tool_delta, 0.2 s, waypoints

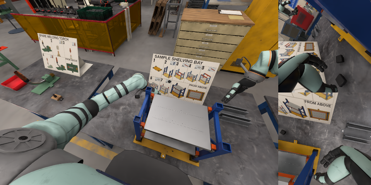R 394 401 275, -75 37 -54, 33 93 17, 24, tips 13 21 105, 18 58 105, 4 58 105. L 77 577 422, 1 98 19, -100 0 9, 45, tips 13 -10 104, 18 -68 105, 3 -69 105. Base. Head 19 46. Camera 1394, -3 78 63, 100 3 0

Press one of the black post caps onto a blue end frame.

R500500500500499500500t500500499i500500500m500501499 L503500540501500500501t500500500i500499500m500500500 B500500499 E499500
